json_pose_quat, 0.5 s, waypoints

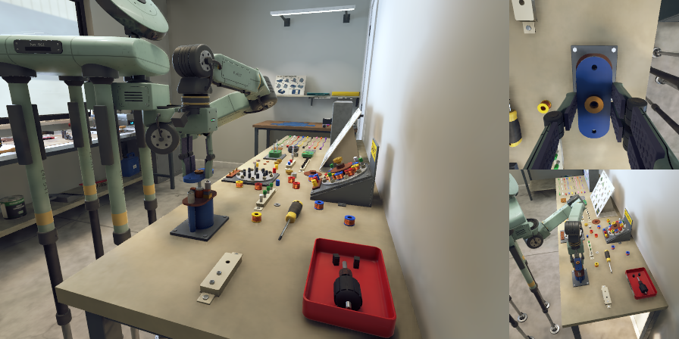R 395 -321 153, 0 0 -100, -94 34 0, 40. Base. Camera 509 -975 331, 3 96 -26, 100 -3 1
{"arm": {"position": [0.395, -0.321, 0.153], "rotation": [0.001, -0.575, 0.818, 0.001], "gripper": 0.040}, "base": [0.000, 0.000, 0.000]}

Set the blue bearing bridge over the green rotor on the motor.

{"arm": {"position": [0.395, -0.321, 0.135], "rotation": [0.000, -0.575, 0.818, 0.000], "gripper": 0.034}}
